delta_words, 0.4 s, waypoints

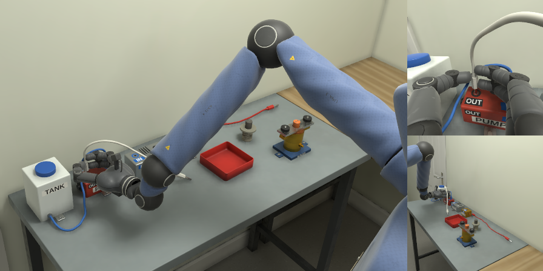R -289 971 1251, -77 9 63, 64 11 76, 7, tips 0 -18 159, 15 7 161, -15 16 160. Base. Camera 1072, 3 56 82, 100 -6 0

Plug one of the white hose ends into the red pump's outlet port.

R right 2 down 11 away 1 tipaway 0 close 7t500522486i500481488m500481490 B500500500
